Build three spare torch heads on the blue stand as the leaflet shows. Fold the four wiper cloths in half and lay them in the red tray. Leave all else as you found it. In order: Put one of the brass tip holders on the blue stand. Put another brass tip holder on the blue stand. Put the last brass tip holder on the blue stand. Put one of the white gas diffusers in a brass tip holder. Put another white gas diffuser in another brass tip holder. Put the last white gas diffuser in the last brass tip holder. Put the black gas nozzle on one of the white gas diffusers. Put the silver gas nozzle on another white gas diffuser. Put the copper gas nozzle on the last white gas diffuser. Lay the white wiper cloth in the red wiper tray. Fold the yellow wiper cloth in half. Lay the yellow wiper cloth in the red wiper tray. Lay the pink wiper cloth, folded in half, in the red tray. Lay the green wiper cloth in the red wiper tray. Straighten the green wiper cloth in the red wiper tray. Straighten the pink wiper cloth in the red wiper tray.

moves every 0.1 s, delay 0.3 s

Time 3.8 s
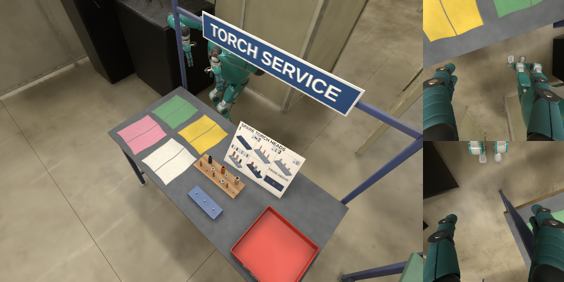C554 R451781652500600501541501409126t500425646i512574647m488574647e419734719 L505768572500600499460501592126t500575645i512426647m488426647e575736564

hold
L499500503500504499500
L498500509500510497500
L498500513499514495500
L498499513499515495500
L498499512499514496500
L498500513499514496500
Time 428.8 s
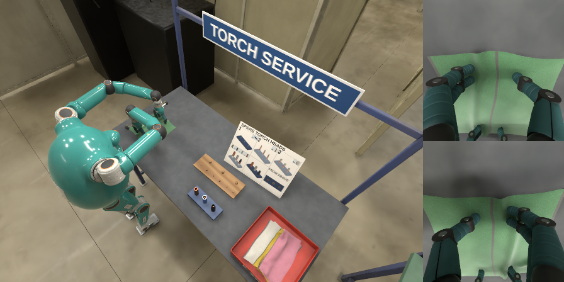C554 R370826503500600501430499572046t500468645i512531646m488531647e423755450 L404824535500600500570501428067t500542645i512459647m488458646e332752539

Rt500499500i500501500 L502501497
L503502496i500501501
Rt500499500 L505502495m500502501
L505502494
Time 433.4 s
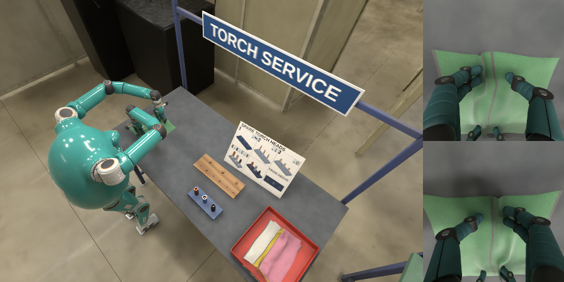C554 R371826503500600501430499572033t500474645i512524646m488525646e423756450 L405824535503600497570495428042t500531645i512473646m488471646e330752539

Rm500499500 L495502505m500493500
L495502504i500494500
L495501504
L496501504i500495501
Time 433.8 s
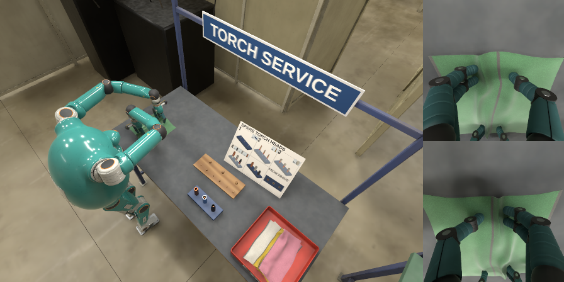C554 R371826503500600501430499572033t500475645i512524647m488524647e423756450 L403824537503600497570495428055t500536646i512464646m488464646e328752540

Rm500501500 Li500496501
Ri500503501 Li500497501
hold
Lm500499501
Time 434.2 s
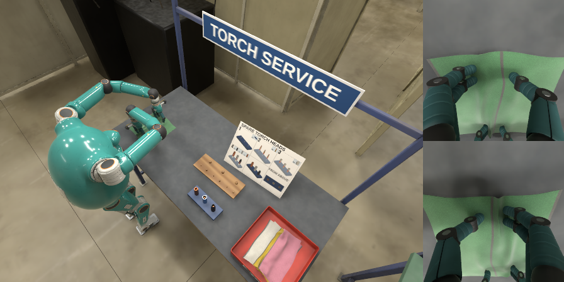C554 R370826503499600501430499572032t500475645i512524646m488524647e423756450 L402824538503600497570495428056t500536646i512463646m488463646e327752541

L500500500i500498501
L500496500501500501500m500500501
Rm500499500 L502494498502500502500
Rm500500501 L506494495502500502500i500502500m500502500
Rm500500501 L508497493502500502500
Rm500501500 L508501492502500502500i500503499m500502499
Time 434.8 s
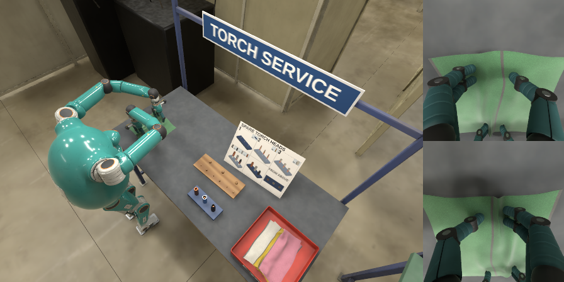C554 R370826503500600501430499572032t500475645i512524647m488525646e423756450 L402822538502600498570498428058t500536646i512461647m488462647e328751541

Ri500503501m500500499 L506504494
L503506497
L501506499
L500505500
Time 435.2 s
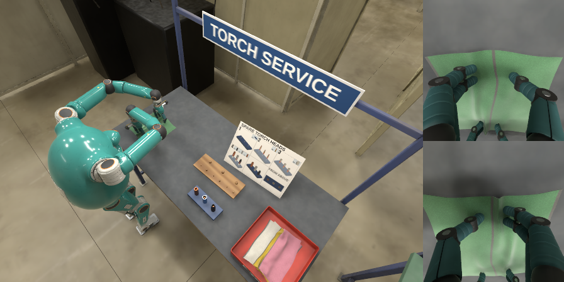C554 R370826503500600501430499572033t500475645i512524647m488524647e423756450 L405822535499600501570501428055t500536646i512464647m488464647e332751539

Rm500500501 L501503500t500498500i500501500m500501500
R501502499 L501502499t500493499i500505500m500505500
R502502498499500499500 L502501498t500485497i500511499m500511499
R502502498 L503501497t500477493i500519496m500518496
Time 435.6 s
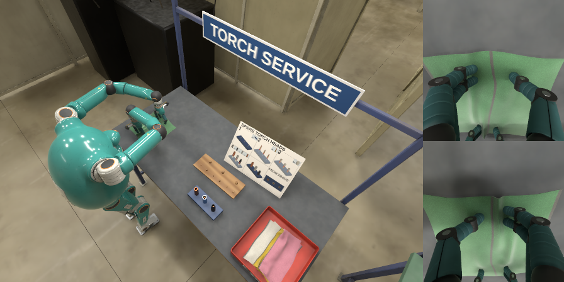C554 R370826503500600501430499572032t500475645i512524647m488524646e423756450 L405824535499600501570501428055t500536646i512465646m488464646e333752538

R503503497 L503501497t500476492i500522495m500521495
R504503496500500500500m500499499 L502501498t500484495
R504503496t500501500i500498500m500497499 L502500498t500495500i500508499m500508499
R504503496t500506498i500492498m500494498 L502500498t500502504i500501502m500502502
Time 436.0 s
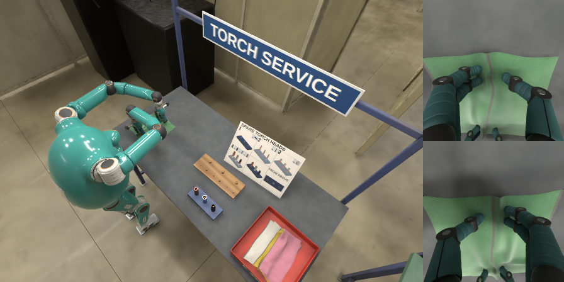C554 R371826503500600501430499571035t500475645i512527647m488526647e423755449 L406825533499600501570501428017t500514640i512480643m488480644e334752537

R504503497500500500500t500512496i500486496m500490497 L502499498t500504504i500499502m500499502
R504503497t500519493i500479494m500485495 L502500498t500508504i500495503m500495503
Rt500517494i500482495m500486496 L502500499t500512504i500492503m500492503
R501500499t500509497i500489498m500491498 Lt500512503i500491502m500492502
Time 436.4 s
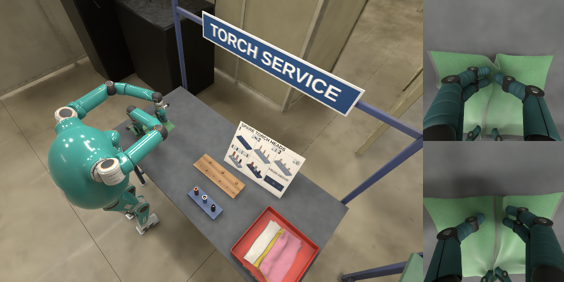C554 R372826502499600501430498571030t500478644i512528647m488522646e425756448 L407825533499600501570501428006t500510641i512487643m488487644e335752537

Rt500485506i500509504m500510504 L500500500i500492502m500493502
Rt500480508i500513505m500514505 Lt500505501i500494501m500494501
Rt500483506m500512504 Li500497501
Rt500492503 Lm500496500
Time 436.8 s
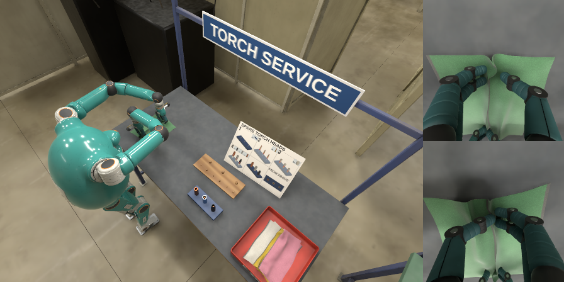C554 R373827501499600501430499572002t500492640i512511643m488511643e426756448 L408824532499600501570501428026t500522645i512479646m488479646e335752537

Rt500494502i500504501m500501500 Lt500500499
R500500500t500494502i500504501 L500500500t500499500
Lt500499500
Rt500494501i500502500 Lm500501500
Ri500499500
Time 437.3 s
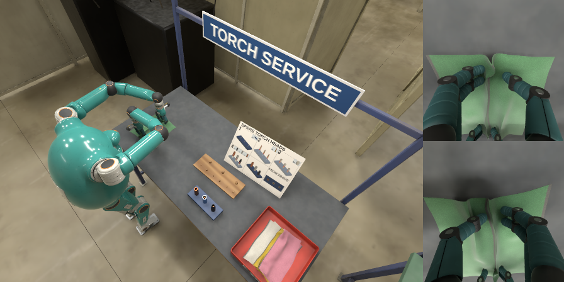C554 R373826501499600501430498571024t500480645i512520647m488521647e425756448 L408824532499600501570501428031t500524645i512477646m488476647e335752537

Lt500501500m500502500
Rt500497500
Rt500498500
hold
R500501500498500499500i500499499 L500501501
R500501500497500498500t500497500i500501499m500502500 Lt500498500i500501500m500501500
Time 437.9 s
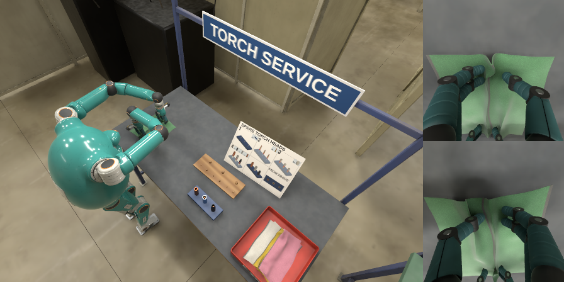C554 R372826501499600501430499572029t500475646i512522647m488521646e425755448 L408824532499600501570501428030t500524645i512477647m488477646e335752537

R501501499t500498500i500501499 Lt500492498i500506499m500505499
R502501498i500503500m500504500 Lt500485495i500511497m500511497
R502501498i500503500m500504500 Lt500478491i500518494m500518494
R502500498t500498500i500505500m500506500 Lt500479491i500518493m500518494
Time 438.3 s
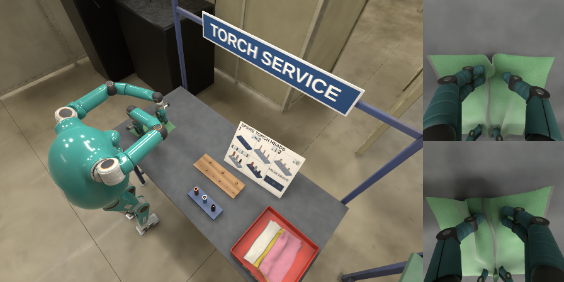C554 R373826501501600499430502572032t500474646i512523646m488522646e424755449 L408824532499600501570501428029t500523645i512478647m488477646e335752537

L500501500t500486494i500512496
R501501499t500497500i500505500m500504500 Lt500492497i500509497m500510497
R502501499 Lt500493498i500508498m500508498
R502500498t500496500i500506500m500505500 Lt500490496i500511496m500511496
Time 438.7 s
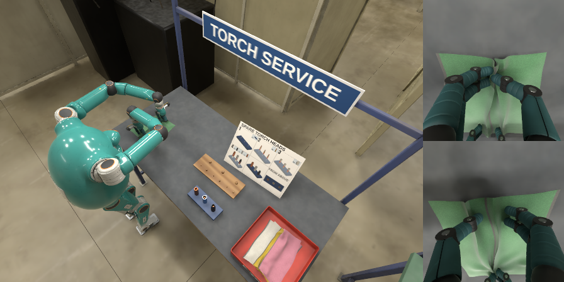C554 R373826500501600499430502572039t500472646i512528646m488527646e425755448 L408824532499600501570501428000t500505639i512491642m488491643e335752537

Lt500489495
R502500499t500496500i500507500m500505500 Lt500488494i500512495m500512495
R502500499
hold
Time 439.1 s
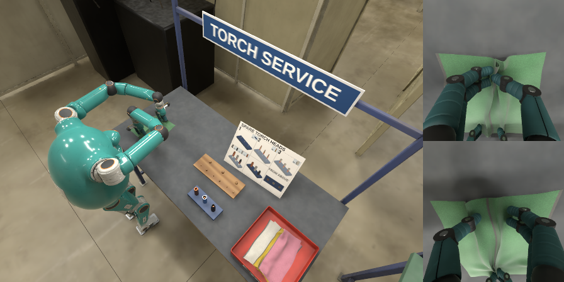C554 R374826499501600499430502572046t500469646i512532646m488531646e426755448 L408824532499600501570501428000t500505640i512492643m488492643e335752537

Rm500500501 Lt500487494i500512495m500512495
R500500500i500501501
Ri500500501 Li500513495
Ri500498501 Lm500513495
Ri500497500 Lt500487493
Ri500497500 Lt500486493i500514494
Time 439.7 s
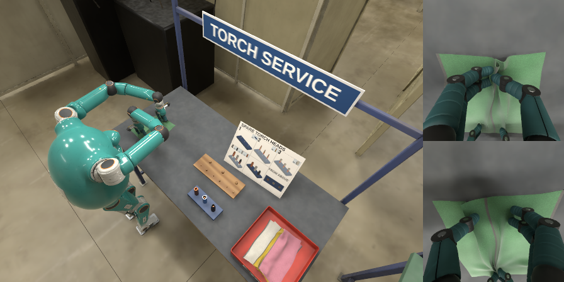C554 R375826499501600499430501572052t500466646i512537647m488534647e426755447 L408824532499600501570501428000t500505641i512492644m488492644e335752537

R501500500i500496500 Lm500513494
R501498500501500501500m500500499
R501497499502500502500t500502500i500499500m500498500 Lm500514494
R502497498t500506499i500497499m500495499 Li500514493
R502498498501500501500t500511498i500493499m500491499
R502500499t500502500i500498500m500499500 Lt500485492
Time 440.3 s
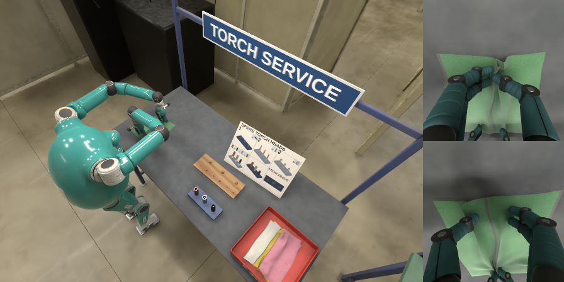C554 R375826499500600500430500572050t500466646i512533647m488533647e427755447 L408824532499600501570501428000t500505641i512493645m488492644e335752537

R501503499i500498500m500500501
R501504500t500496501
R501504501m500501500
R500504501
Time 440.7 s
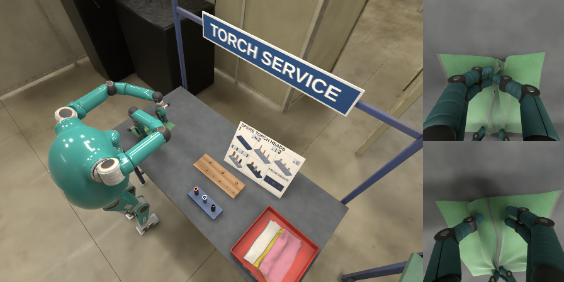C554 R375825498498600501430498572039t500473645i512530646m488528646e429755445 L408824532499600501570501428000t500505641i512493645m488492644e335752537

R500503500t500499500
hold
Rt500502500i500498500m500497500
Rt500504499i500497499m500496499
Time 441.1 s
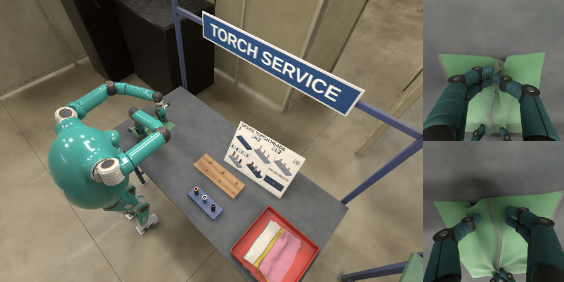C554 R376826498499600501430498572042t500470645i512529646m488530647e429756445 L408824532499600501570501428000t500505641i512493645m488492644e335752537

Rt500510498i500492498m500492498
Rt500515496i500489497m500489497
Rt500512497i500491498m500491498
Rt500511497i500491498m500491498
Rt500504500i500496500m500495500
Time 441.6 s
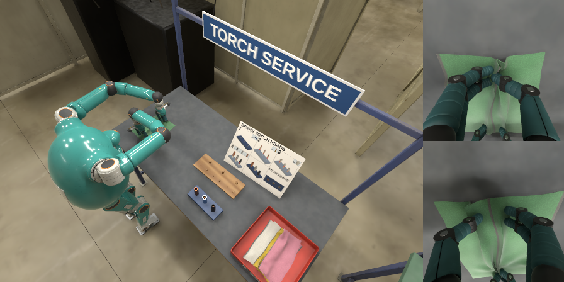C554 R376827497499600501430499572033t500475644i512525645m488525645e429756445 L408824532499600501570501428000t500505641i512493645m488492644e335752537

Ri500497501
Rt500490504i500506503m500506503
Rt500490504
Ri500507503
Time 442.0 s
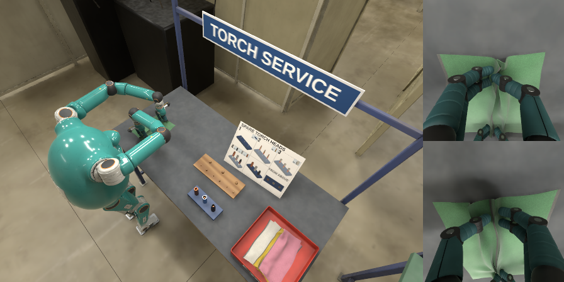C554 R375827498499600501430498572012t500487641i512516644m488515644e429756445 L408824532499600501570501428000t500505641i512493645m488492644e335752537

Rt500495502i500506502m500505502
Ri500505501m500505501
Rt500495501i500505501
R500500500i500505501m500505501 L500500500
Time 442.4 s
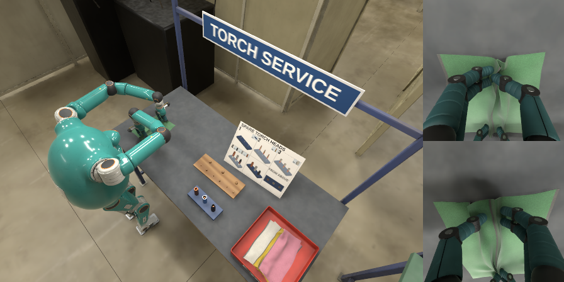C554 R375827498499600501430498572024t500479645i512520646m488520646e429756445 L408824532500600501570501428000t500505641i512493645m488492644e335752537

Rt500495501
Ri500503501
Rt500498501 L500501501i500515493
R500501501m500501500
hold
R501502500501500501500t500499500m500499499
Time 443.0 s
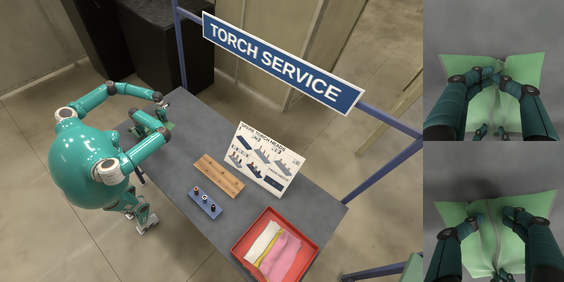C554 R375826498499600501430498572033t500475646i512524647m488524647e429756445 L408823532499600501570501428000t500505641i512493645m488493644e335752537

R501503500t500503499i500498499m500497499
R502503499t500508497i500494498m500494498
R502503499t500514495i500489496m500490497
R502502499t500521492i500484495m500485495
R502501498t500521491i500483494m500484494
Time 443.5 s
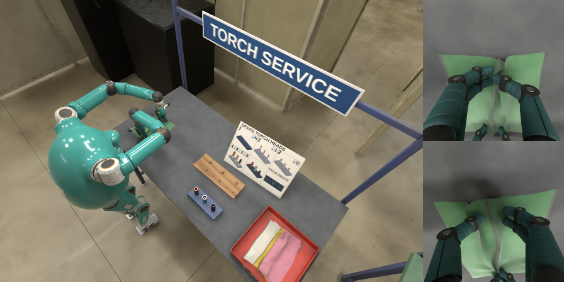C554 R376826497498600502430497572029t500476645i512523646m488522646e430756444 L408823532499600501570501428000t500505641i512493645m488493644e335752537

Rt500515494i500487496m500487496
R501500499t500505500i500494499m500494500
R501500498t500502501i500496500m500496500
R501501498t500502501i500496500m500496500
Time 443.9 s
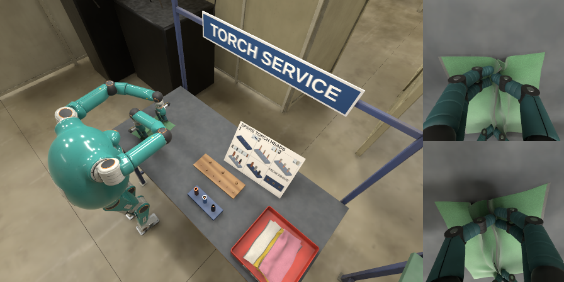C554 R377827497498600502430497572000t500496638i512508642m488508642e431756444 L408823532499600501570501428000t500505641i512493645m488493644e335752537

R501501499t500500501i500498500m500498500
Rt500498502i500500501m500500501
Rt500496502
Rt500496502i500501501m500501501
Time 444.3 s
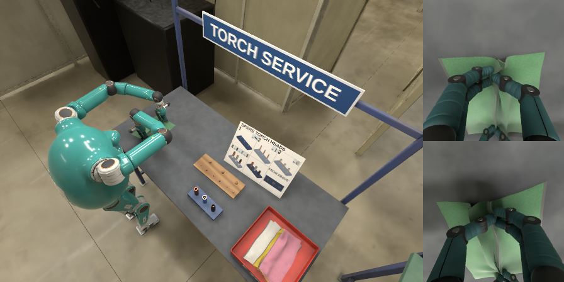C554 R377827496498600502430497572000t500495640i512508644m488508644e431756443 L408823532499600501570501428000t500505641i512493645m488493644e335752537

Rt500496502i500502501m500502501
Rt500497502m500502501
hold
R499500501t500505498i500496499m500496499
R499499502t500514493i500489495m500488495
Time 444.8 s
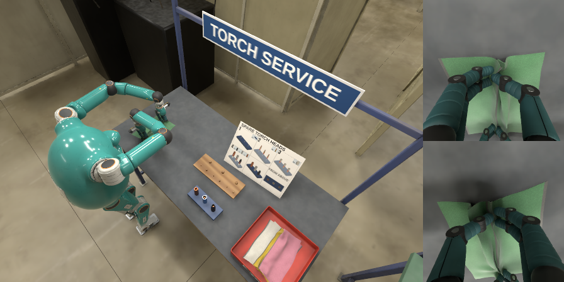C554 R377827496498600502430497572001t500491643i512509645m488509645e431756443 L408823532499600501570501428000t500505641i512493645m488493644e335752537

R497498504499500499500t500519489i500485493m500484493
R495497505i500486494
R493498506499500499500
R493500506
